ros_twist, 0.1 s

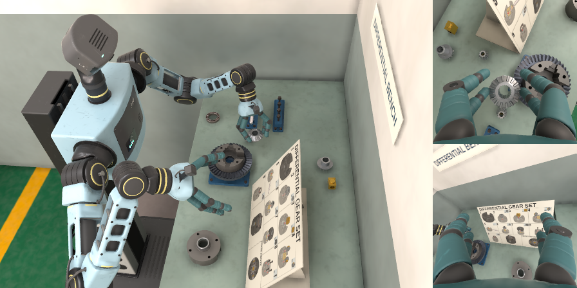R 434 -248 428, 80 37 -48, 22 -92 -33, 112, tips 19 -66 131, 19 66 131, -19 66 131, -19 -66 131. L 487 167 154, 23 -43 -88, -90 -43 -3, 47, tips 19 32 131, 19 -32 131, -19 -35 131, -19 34 131. Base. Camera 577 -806 1223, -16 64 -75, 99 15 -8

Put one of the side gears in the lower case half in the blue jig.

right_twist: {linear: {x: 0.000, y: 0.000, z: 0.000}, angular: {x: 0.00, y: 0.00, z: 0.00}}
right_gripper: {position: 0.112}
right_thumb: {thumb_x: 0.000, thumb_y: 0.000, thumb_z: 0.000}
right_index: {index_x: 0.000, index_y: 0.000, index_z: 0.000}
right_middle: {middle_x: 0.000, middle_y: 0.000, middle_z: 0.000}
right_ring: {ring_x: 0.000, ring_y: 0.000, ring_z: 0.000}
left_twist: {linear: {x: -0.170, y: -0.102, z: -0.006}, angular: {x: 0.00, y: 0.04, z: -0.75}}
left_gripper: {position: 0.048}
left_thumb: {thumb_x: 0.000, thumb_y: 0.000, thumb_z: 0.000}
left_index: {index_x: 0.000, index_y: 0.000, index_z: 0.000}
left_middle: {middle_x: 0.000, middle_y: 0.012, middle_z: -0.001}
left_ring: {ring_x: 0.000, ring_y: 0.000, ring_z: 0.000}
cmd_vel: {linear: {x: 0.000, y: 0.000}, angular: {z: 0.00}}
